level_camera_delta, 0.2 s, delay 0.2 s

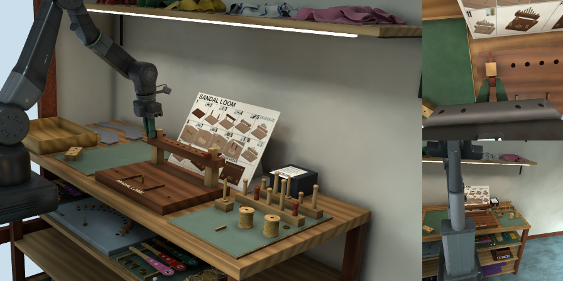R -194 479 1802, 11 99 10, 68 0 -73, 13. Base. Camera 626, 1 26 96, 100 -5 0

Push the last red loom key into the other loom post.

R508500507500500500487 B500500500
